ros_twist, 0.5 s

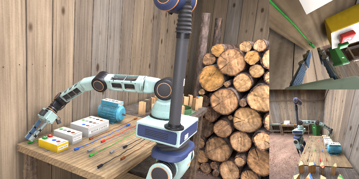R 741 242 42, 14 71 -69, -98 19 -1, 30. Base. Camera -495 1254 646, 48 -86 -19, -86 -50 6

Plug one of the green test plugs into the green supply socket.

twist: {linear: {x: -0.001, y: -0.032, z: -0.015}, angular: {x: 0.00, y: 0.00, z: 0.00}}
gripper: {position: 0.028}
cmd_vel: {linear: {x: 0.000, y: 0.000}, angular: {z: 0.000}}
